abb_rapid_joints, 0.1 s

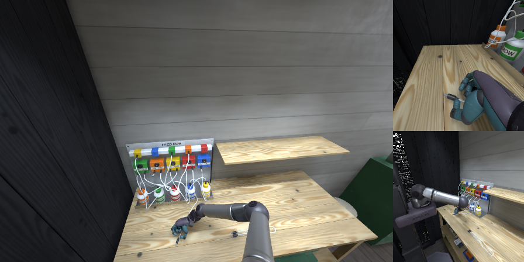R joints 32 109 55 75 -35 34 -50, 461 202 20, -46 25 -85, 48 88 0, 13, tips 17 27 106, 17 67 108, 6 44 74, -10 41 66, -21 39 60. Torso joints 917. Base. Camera 34 141 1011, 87 -11 -47, -13 -99 0
MoveAbsJ [32.2,108.7,55.5,74.5,-35.5,34.0,-50.0], vmax, fine, tool0;
g_MoveTo 13.1;
Set_thumb [17.3,27.1,106.2];
Set_index [17.3,66.6,107.9];
Set_middle [6.3,43.6,74.0];
Set_ring [-9.7,40.7,65.7];
Set_little [-21.4,38.8,59.7];
Set_torso [916.9];
Set_base [0.0,0.0,0.0];

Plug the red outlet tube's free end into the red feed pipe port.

MoveAbsJ [31.9,110.5,54.0,74.6,-35.1,31.7,-51.4], vmax, fine, tool0;
g_MoveTo 13.2;
Set_thumb [17.2,26.3,106.3];
Set_index [17.0,67.0,108.0];
Set_middle [6.6,43.5,74.0];
Set_ring [-9.7,40.7,65.9];
Set_little [-20.9,38.9,59.1];
Set_base [0.1,0.0,0.0];
